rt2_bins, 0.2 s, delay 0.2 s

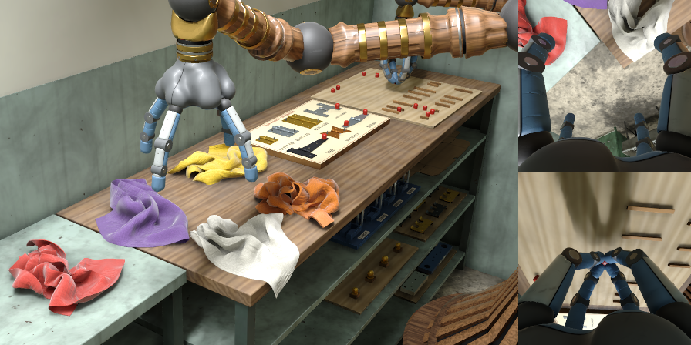R 570 -488 60, 0 0 -100, -68 73 0, 7, tips 0 -13 177, 13 0 178, 1 13 178, -13 0 178. L 519 798 260, 0 0 -100, 0 -100 0, 195, tips 0 110 179, 110 0 179, 0 -110 179, -110 0 179. Base. Camera -95 1694 746, 43 -79 -43, -87 -49 2

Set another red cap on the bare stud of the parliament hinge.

0 143 161 128 128 128 128 255 128 128 128 128 128 128 127 128 128 128 128 128 128 128 128 128 128 128 0 128 128 128 128 128 128 128 128 128 128 128 128 128 128 128
